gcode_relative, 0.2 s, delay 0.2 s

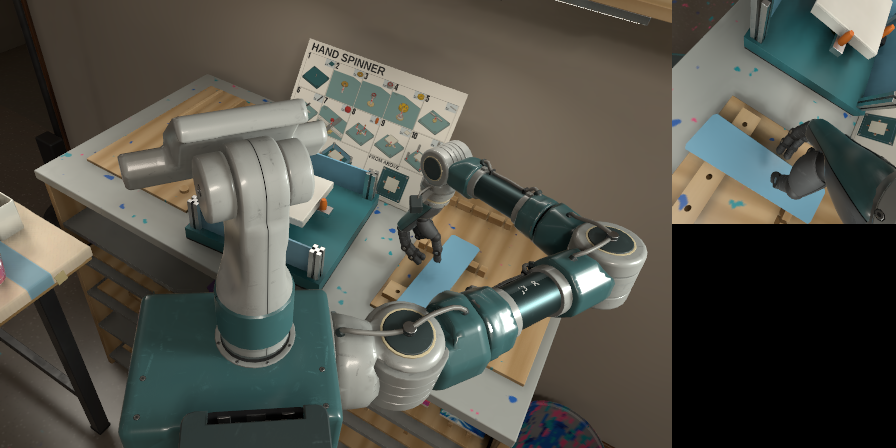R 452 -352 917, -36 -41 -83, 56 62 -55, 26, tips 15 26 125, 23 67 126, 6 67 125, -10 40 66, -21 39 60. Base. Camera -275 -7 1708, 71 -14 -68, -11 -99 9

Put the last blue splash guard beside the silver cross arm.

G91 G1 X-1.4 Y-1.2 Z-13.0
